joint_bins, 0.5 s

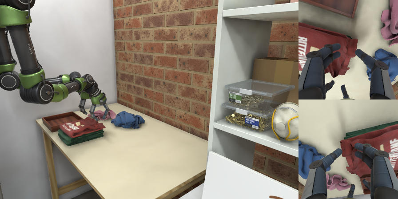R joints -32 3 90 -29 -64 -132, 487 -24 120, 0 -1 -100, -98 18 0, 31, tips 0 -24 146, 12 24 146, -12 24 147. L joints -16 -5 98 -20 -57 -149, 487 139 119, 0 1 -100, 98 17 0, 36, tips 0 26 146, 12 -26 147, -12 -27 147. Torso joints 798. Base. Camera -84 -1196 587, 61 75 -27, 77 -63 0

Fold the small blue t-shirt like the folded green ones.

128 127 129 128 128 128 77 128 128 128 128 128 128 128 128 128 128 127 129 128 128 128 76 128 128 128 128 128 128 128 128 128 128 128 128 128
